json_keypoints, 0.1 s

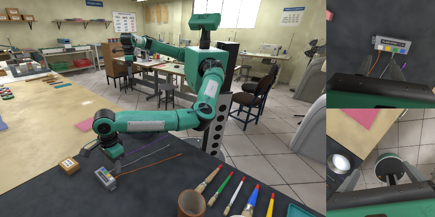R 573 74 1146, 0 0 -100, 0 -100 0, 110. L 633 661 934, 0 1 -100, 64 -77 -1, 44. Camera 500 1119 1425, -12 -88 -47, -99 14 0
{"right": {"points": [573.5, 74.4, 1265.6, 573.2, 139.2, 1145.5, 573.3, 9.2, 1145.7]}, "left": {"points": [632.8, 660.1, 1054.2, 653.2, 636.4, 934.0, 612.3, 685.9, 934.5]}}

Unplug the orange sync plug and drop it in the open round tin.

{"right": {"points": [573.4, 74.2, 1265.6, 573.2, 139.1, 1145.5, 573.3, 9.1, 1145.6]}, "left": {"points": [629.7, 660.9, 1034.8, 641.3, 648.1, 914.6, 618.2, 676.0, 914.9]}}
